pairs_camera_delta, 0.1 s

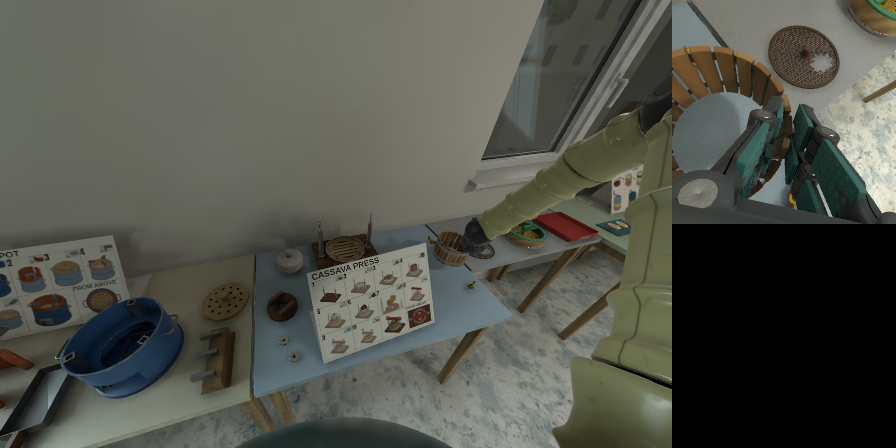R 558 95 928, 39 31 87, 80 36 -49, 13. Base. Camera 779, 0 -80 -60

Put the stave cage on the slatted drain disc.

position x=-30 y=-17 z=-12 rotation rx=+0.0 ry=-0.9 rz=-0.5 grip=-13
